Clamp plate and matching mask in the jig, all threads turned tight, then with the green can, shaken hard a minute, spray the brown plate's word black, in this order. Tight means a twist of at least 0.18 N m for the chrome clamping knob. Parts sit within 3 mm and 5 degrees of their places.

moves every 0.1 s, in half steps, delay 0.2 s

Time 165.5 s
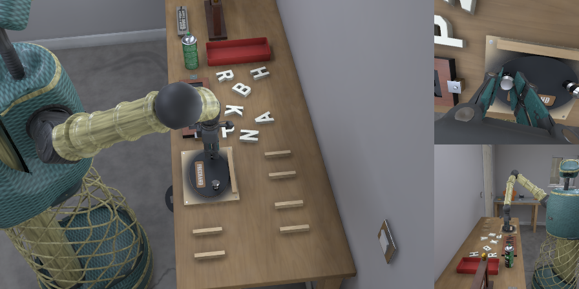C550 R476854540501600501474501403026e463708459

R502498501499608502500e481460554
R502498501498606499500e480460555
R502498501498574499500
R502498501500532500500
R500498500500508500500
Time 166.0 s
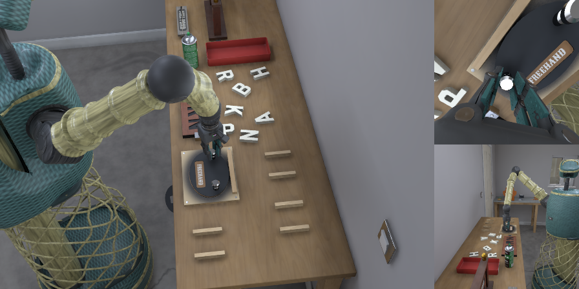C550 R476854540500600501408500461026e459699472

hold
R502498501500498500513
hold
hold
hold
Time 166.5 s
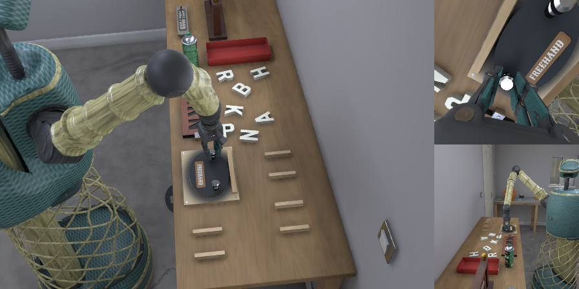C550 R477854540500600501407501464039e459698473

hold
R497498500500468500500
R497498500500424500500e516530457
R498500499500398500500e521542443
R500502500500392500500e520544445
R499500502500392500500e515542451
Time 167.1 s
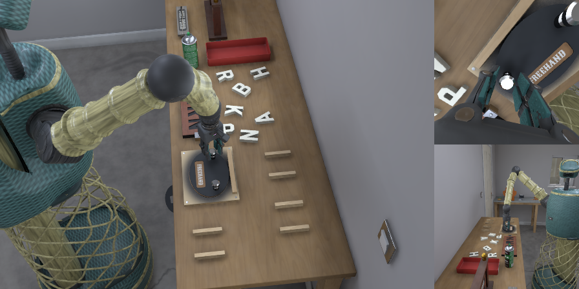C550 R476854540500600500426500433039e461703465

R499500502500392500500e514538455
R499500502501392498500e512536461
R500500500501392498500e510534465
R500500500500394500500e509532469
R499498502500396500500e509528472
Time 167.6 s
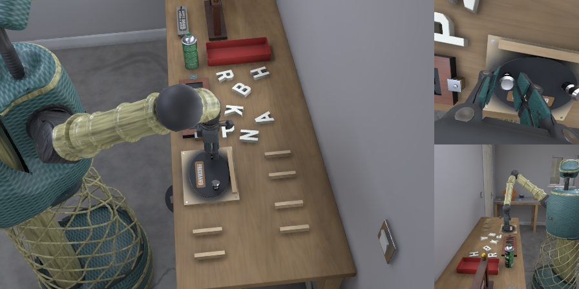C550 R476854540501600501518501402039e465714453

R499500502500398500500e508526473
R499500502501398498500
R498500499500398500500e504524478
R499498502500398500500
R500500500501398498500e505524481
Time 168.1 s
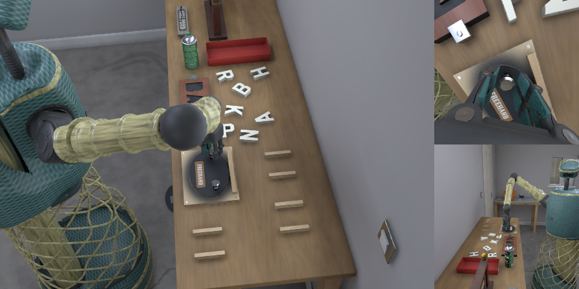C550 R477854540501600501591500460039e466721447

R500500500501396498500e505524481
R499500502500396500500e505522484
R499498502500398500500
R499500502500398500500e504518485
R499500502501396498500
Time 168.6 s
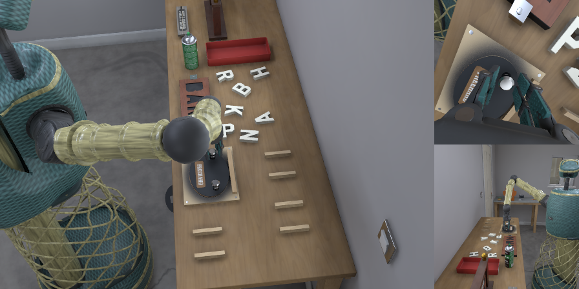C550 R477854540500600501585499552039e467726443

R498500499501396498500e503518487
R500498500500398500500e503518487
R499500502500398500500
R499500502500398500500e503514492
R499500502500398500500
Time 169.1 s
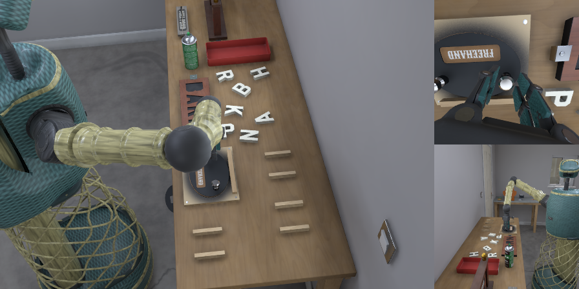C550 R477854540500600501506499600039e468731439

R500500500500398500500e503514490
R500498500501400498500
R500498500500432500500
R499500502500472500500
R499500502
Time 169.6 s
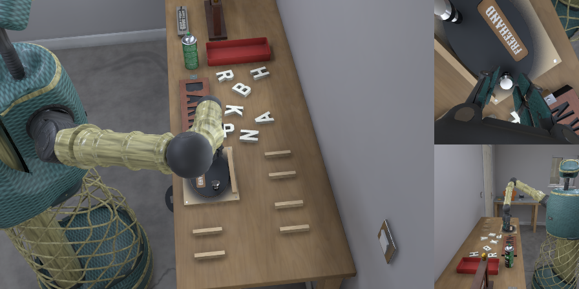C550 R477854540500600501424500565039e469733438

R499500502500500500461
hold
hold
hold
R497498500500504500500
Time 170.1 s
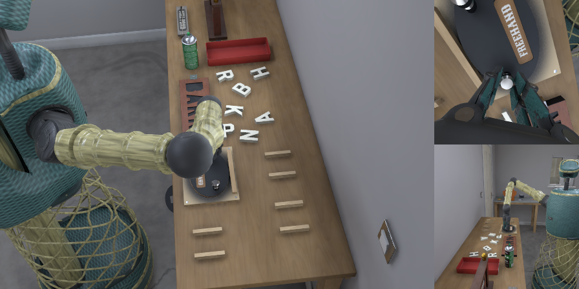C550 R477854540500600500420500560026e469733438

R497498500500534500500e500502497
R497498500500574500500
R497498500500598500500e498492506
R499498502500604500500
R499498502500602500500e498488506
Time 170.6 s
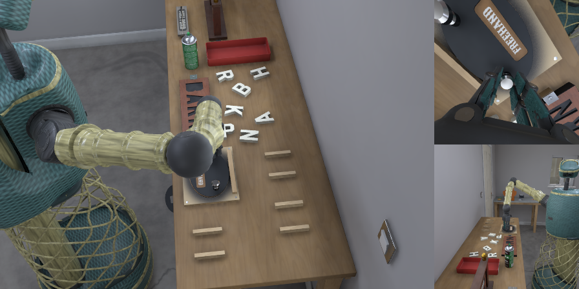C550 R477854540500600501455500589026e469732438

R498498503500602500500
R498498503500602500500e497486510
R498498503500602500500
R498498503500604500500e497486510
R498498503500604500500
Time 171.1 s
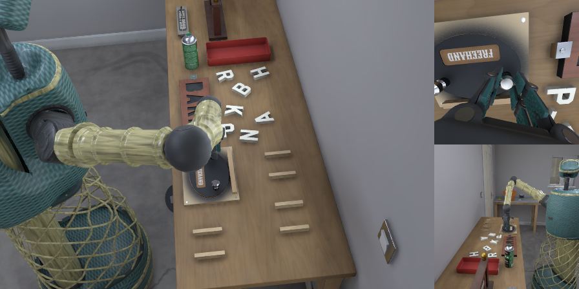C550 R477854539501600501546499589026e468729441

R498498503500602500500e497482513
R498498503500602500500
R499498504502602501500e496482515
R499498504502602501500e496482515
R499498504500602500500e497480518
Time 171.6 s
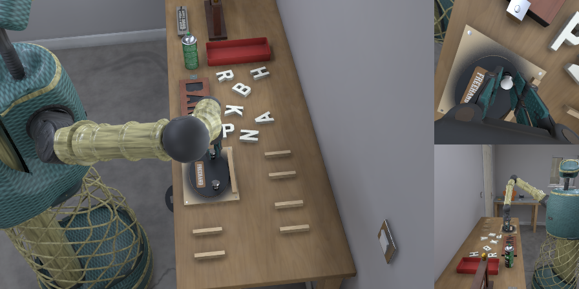C550 R476854539501600501599499513026e467724444

R499498504499602502500
R499498504500604500500e494476521
R500498503500604500500
R500498503500602500500e494476524
R500498503500602500500
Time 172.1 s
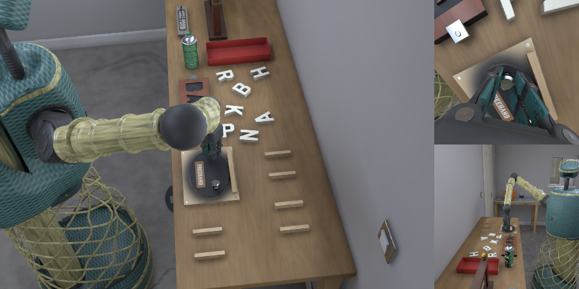C550 R476854539501600501568500426026e466718450

R500498503500602500500e491470528
R500498503500602500500e492472529
R500498503500592500500
R500498503500580500500e491474531
R500498503500572500500
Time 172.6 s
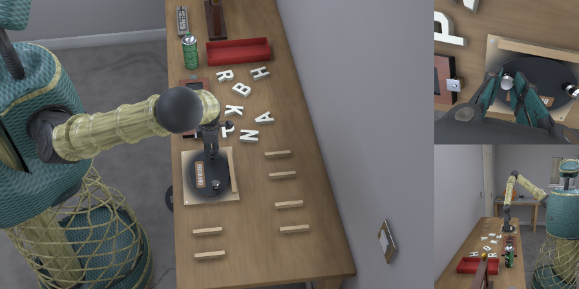C550 R476854540500600501482501402026e464710458

R500498503500570500500e491476528
R500496503500572500500
R500496503500572500500e488474531
R499496502500572500500
R500496503500570500500e486472537
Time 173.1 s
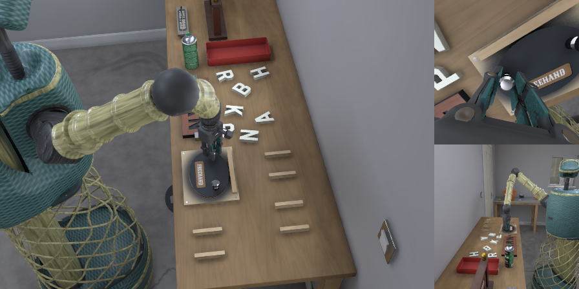C550 R476854540500600500426500433027e461704466

R500496503498548499500
hold
R500496503500504500500
hold
R499496502500500500518
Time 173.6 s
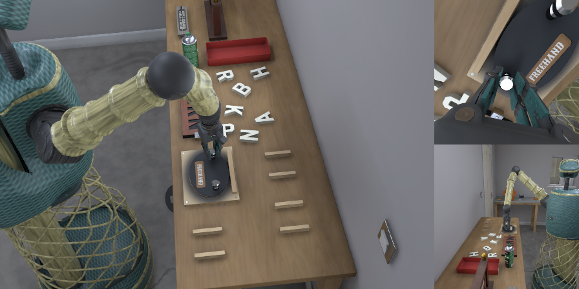C550 R476854540500600500407500462026e459699472

hold
hold
R500500500
hold
hold
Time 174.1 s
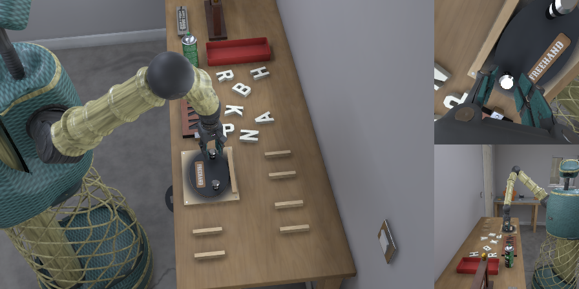C550 R476854540500600500407500462044e459699472

hold
R500494500
R500486500
R499472502e488494476
R498460506500500500540e483490469
R501452518501500498540e480484480
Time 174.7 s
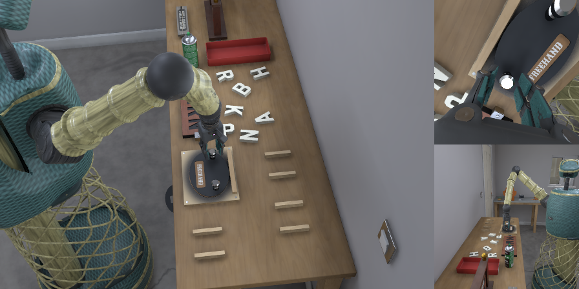C550 R477852540500600500407500462044e458698469

R501446534502500497540e478480496
R503448555503498492540e480474520
R504454574506498489531e481470544
R504460586511496483500e477464563
R503466594516496477500e466456577
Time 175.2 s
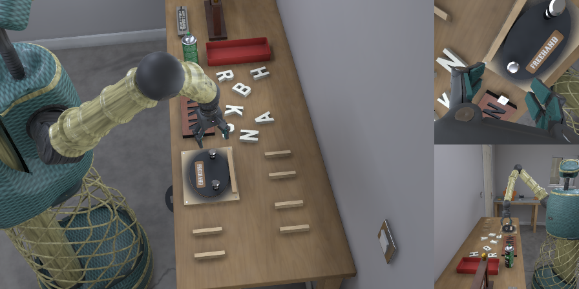C550 R477839549504600502408505462101e452692471

R502468595520496475500e453448593
R499470596522494474500e440442610
R498478577519494479500e430444613
R495488552514496488500e425452609
R497492533511498493500e415458616
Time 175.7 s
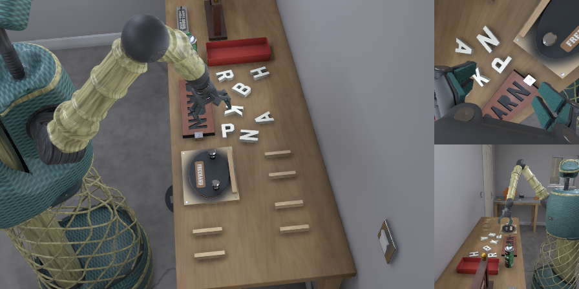C550 R478830574525595518413530461112e439678498

R500490530508498493500e407464623
R497490533508496493500e408476621
R497490533508498493500
R498488544509498492500
R496484570512494491500e428502593
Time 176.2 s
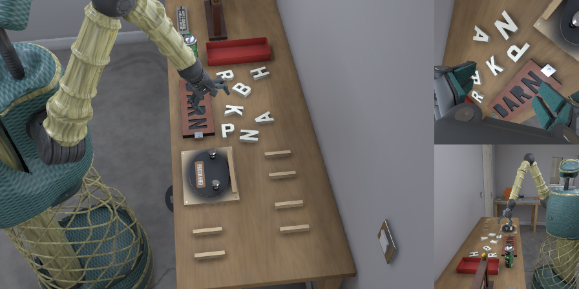C550 R477828584531591526417539461112e417670528

R489480595512492491500e457506558
R487478601510492497500e497506518
R486480596507492501500e522506494
R485480595503492502500e533508490
R478480600501492506500
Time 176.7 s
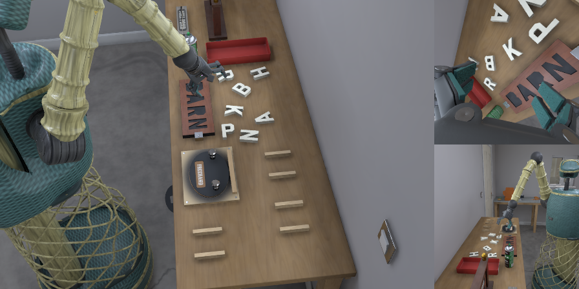C550 R475823606534587536421547461112e409672541

R474482602498490506500
R475484597493490509500
R473484593487492513500
R473484593485494516500
R466486595479494517500e572556521
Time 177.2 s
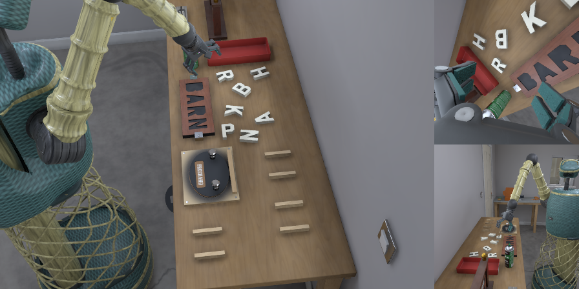C550 R469818632526590535422540453112e423678539

R464488596475492519500e561564542
R464490596474494518500e541566565
R462492595475494516500
R459494592476494514500
R458496587481496511500e495558585
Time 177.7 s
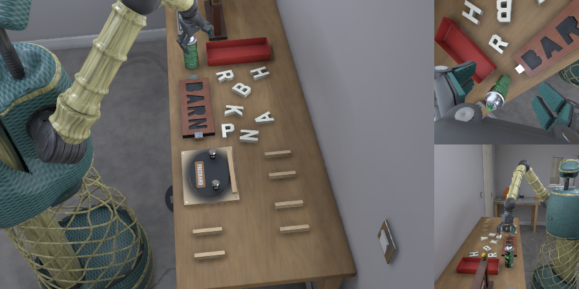C550 R461814658509599515420516442112e436694553

R463500577487498507500e499558570
R471504561492498504500e500548553
R482506539498498503500e496530535
R488504521e494514521
R494502508500500500500e497506508
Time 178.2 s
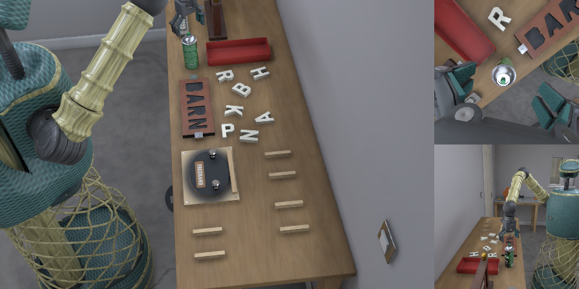C550 R451814678500600500421500438112e436708570

hold
hold
R500512500500498500500
R499526502500496500500
R499550504501494498500
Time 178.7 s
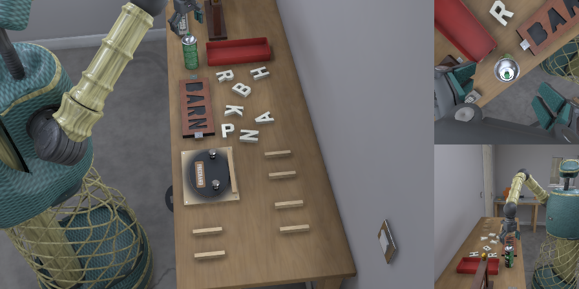C550 R451815680500600500421500438112e435709572

R499568504501494498500e511530519
R499580502e514538521
R500580500e511538521
R498570499e508532519
R498552499
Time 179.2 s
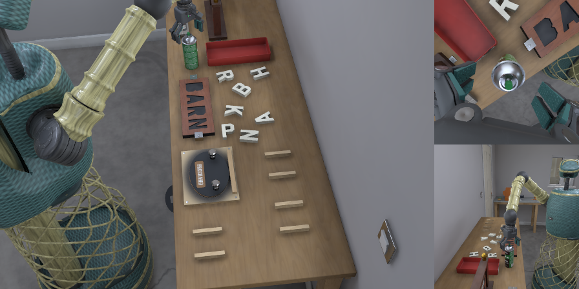C550 R451831681500600500424500435112e438717577

R498534499
R498518499
R500506500
hold
R500498500500500500460
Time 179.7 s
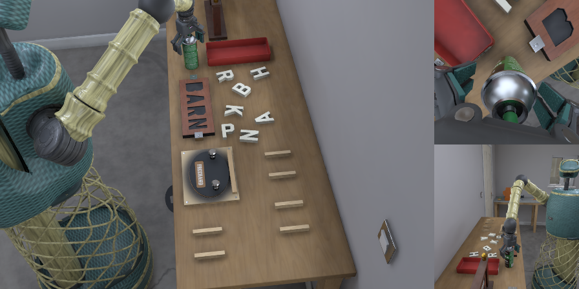C550 R450842680500600500424500435112e438721579

R500500500500500500460
R500500500500500500460
R498500499500500500460
R498498499500500500460
R500500500500500500490
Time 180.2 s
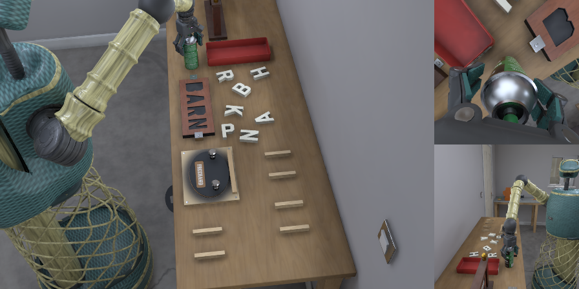C550 R450842681500600500424500435067e438721579

R500500500500500500490
R500500500500500500490
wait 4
R500500500500500500510
hold
hold
hold
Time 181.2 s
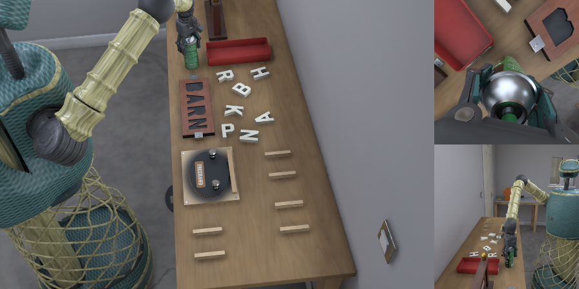C550 R450842680500600500424500435071e438721579

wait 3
R502500497
R505500494
R505502494
R505502494
hold
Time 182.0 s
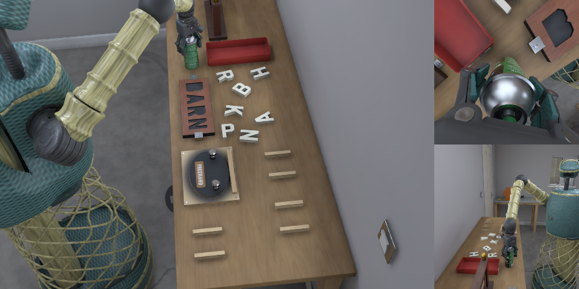C550 R451842680500600500424500435075e439721579

hold
R500500500500500500460
R500500500500500500460
R500500500500500500460
R500500500500500500460
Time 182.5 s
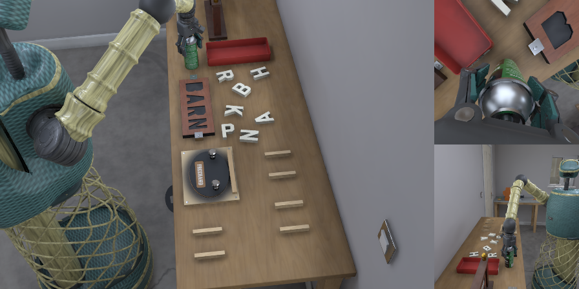C550 R452843679500600500424500435069e439721578

R500500500500500500490
R500500500500500500490
R500500500500500500490
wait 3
R500492500
R501482498
R501466496499498502500e504486485
R500452487498494503500e508482476
R502442471494488505500e516476467
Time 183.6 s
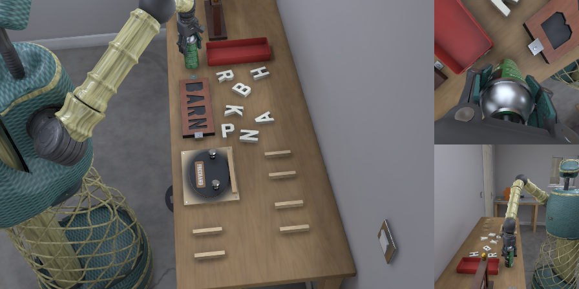C550 R452841679500600500424500435064e439719577

R503440457490482510500
R503444444486476515500
R503452434481470515500
R504456432477464517500e529504469
R503458437474462518500e525510481
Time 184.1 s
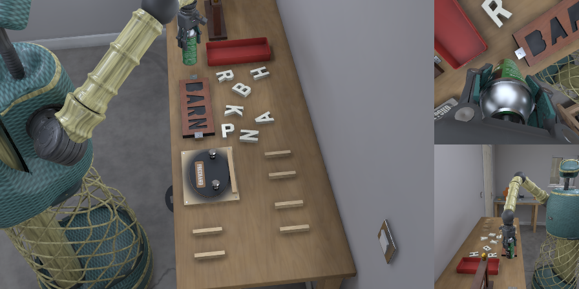C550 R452826668492599491436488424064e445714567

R504462440471462515500e513510493
R503466441469460514500
R503470444469460511500
R504468445467460510500
R504470445467460507500
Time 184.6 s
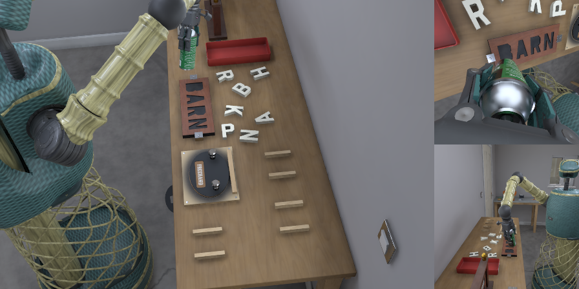C550 R453816651487592463469460414064e448715564

R505470448466458504500e483494515
R505470448466458501500e481492515
R505472448466458499500e476486514
R504474450465460496500e461474518
R504472450466460494500e436458524
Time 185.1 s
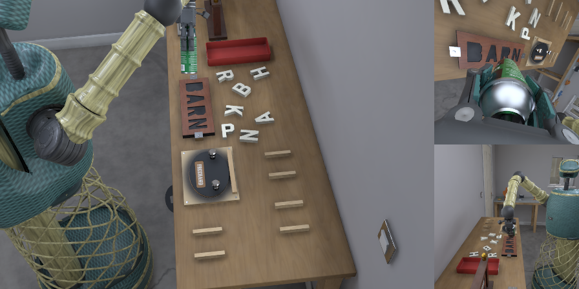C550 R455809637503576435503435424064e443713567

R505472451466458491500e432454519
R504470450469458488500e447460510
R508472448470460487500e456462501
R509472446469460484500e457464497
R506472446471460482500
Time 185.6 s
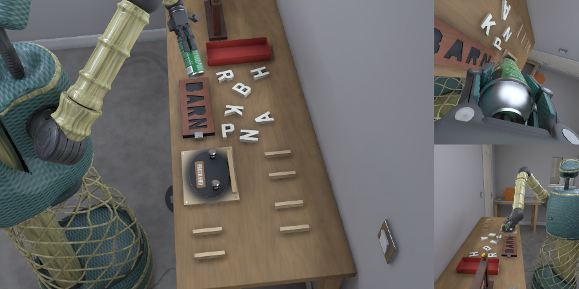C550 R456801623535553423521415452064e429701570

R503470447472460481500
R504470442475460480500e451458488
R505472441477462477500e455458483
R506472436480464477500e453460482
R505474435482466478500e453462482
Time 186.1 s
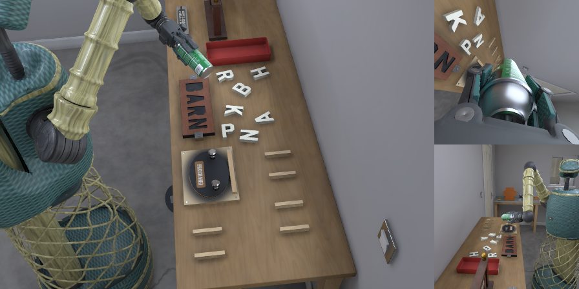C550 R458794608570525433518403483064e417690566

R504478440485470481500e462468483
R505486448489476484500e471478488
R504492462493486489500e481488492
R501498476496492492500e488496499
hold
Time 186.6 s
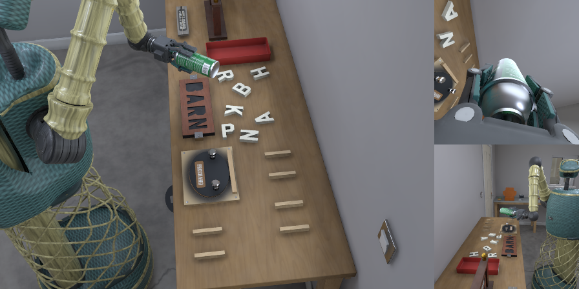C550 R459789593588503453503400499064e408683562

R498498499
hold
hold
R581498461e539498469
R662498421e577496436
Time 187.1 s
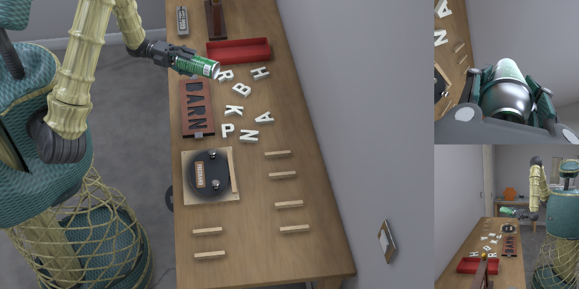C550 R459789591589500455500400500064e408682562

R701502398e591500421
R696502397e588506422
R688498405e584512421
R659498419e571514431
R532500482e514502485
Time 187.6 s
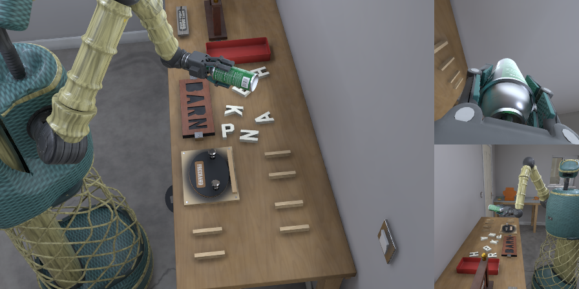C550 R503789569589500455500400500064e430684543

R387498554e450488545
R303490598e416486576
R290490608e412490581
R301496604e410498580
R340502576e422504568
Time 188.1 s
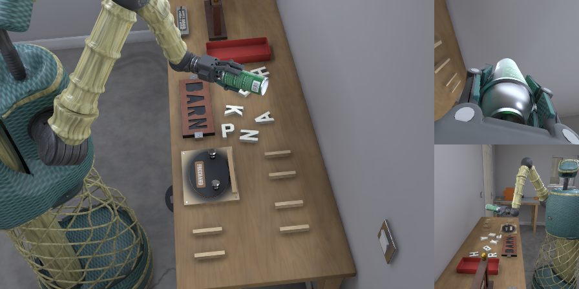C550 R489789575589500455500400500064e419682552

R474502505e486502515
R615498443e554500456
R689502406e588502426
R700504399e588508422
R690500405e586512422
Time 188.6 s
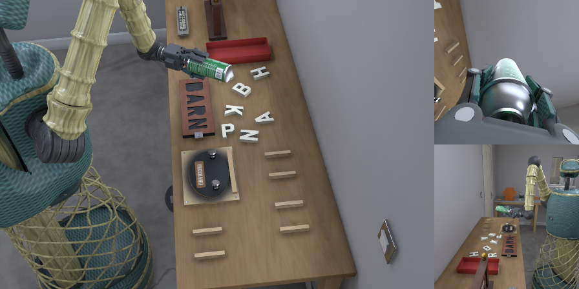C550 R481789580589500455500400500064e421682551

R659496419e571514431
R530498480e512502484
R386498553e450488545
R304492596e417484577
R291490603e412490581
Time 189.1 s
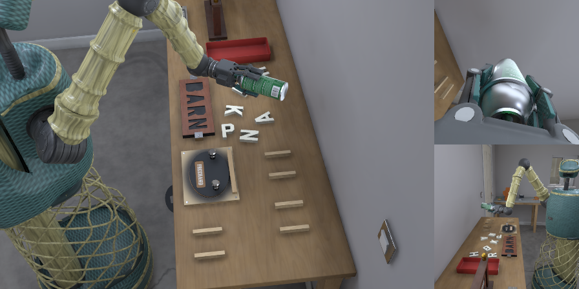C550 R512790564589501455501400499064e429683543

R302496602e409498581
R340502579e420504570
R471502511e485504516
R613498443e554500456
R690502405e586502425
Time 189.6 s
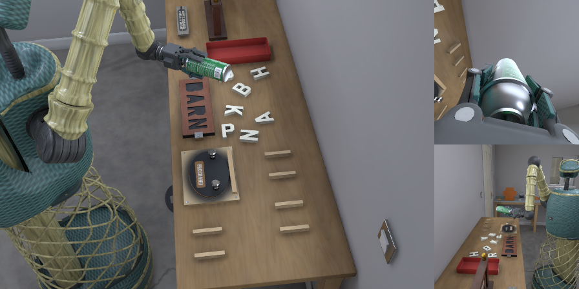C550 R464789589590501455500400500064e412682559

R701506398e588508422
R690500405e586512422
R658494417e571514431
R528498481e512502484
R386500553e450488545
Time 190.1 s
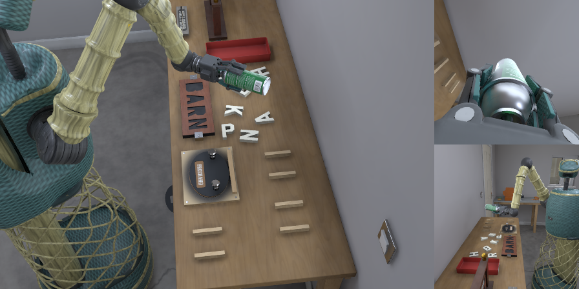C550 R512789565589500454500400500064e434684539

R306492597e417486577
R292490605e412490581
R302496602e410498580
R339502577e420504570
R473502509e485502516
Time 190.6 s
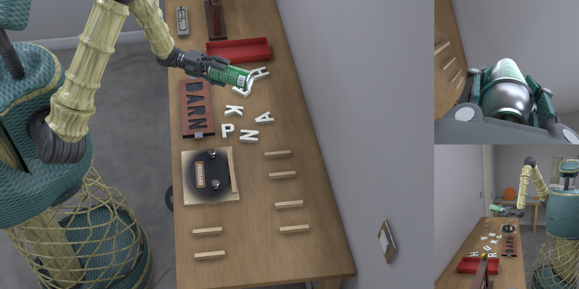C550 R478788582589500455500400500064e415682556

R614498444e554500456
R690502405e586502425
R701504398e588508422
R690498405e586512422
R659496419e571514431
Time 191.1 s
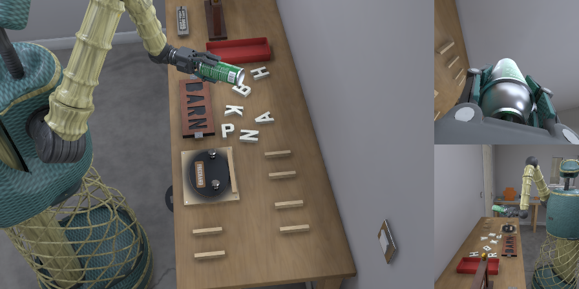C550 R493789574589500454500400500064e426683547

R528500481e514502485
R386498553e450488545
R304490596e417484577
R292490605e412490581
R302498602e409498581
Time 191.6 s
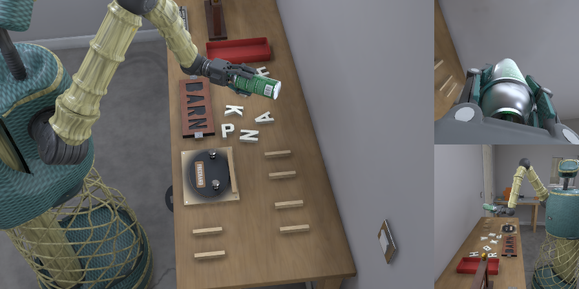C550 R501789569589501455501400499064e424682547

R339502577e420504570
R473502509e485504516
R614498444e554500456
R690502405e586502425
R701504398e590508420
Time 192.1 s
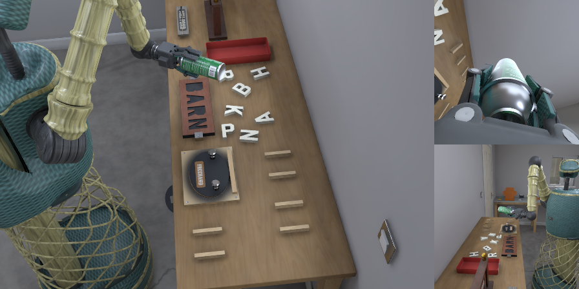C550 R470788586589500455500400500064e416682555

R690500402e586512422
R658496417e570514433
R528498484e512502484
R387498554e450488545
R306492597e418484576
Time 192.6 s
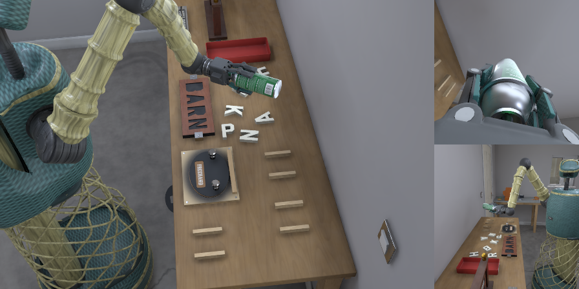C550 R517789562589500454500400500064e433684539

R292490605e412490581
R302496599e409498581
R327502583e414504575
R391502549e445506548
R457498520
